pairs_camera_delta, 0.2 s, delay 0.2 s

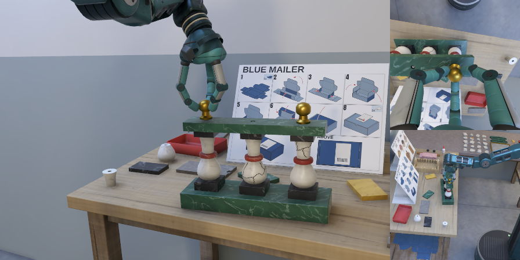R 23 -57 972, 6 96 26, -64 -16 75, 26, tips 0 -21 151, 19 11 151, -17 10 151. Base. Camera 428, -6 -97 -25

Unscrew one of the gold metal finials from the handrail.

position x=+0 y=-1 z=+0 rotation rx=-2.7 ry=-46.7 rz=-12.5 grip=-16 thumb thumb_x=+0 thumb_y=+10 thumb_z=-4 index index_x=-14 index_y=-8 index_z=-7 middle middle_x=+14 middle_y=-8 middle_z=-7 | base forward=+0 left=+0 turn_left=+0.0
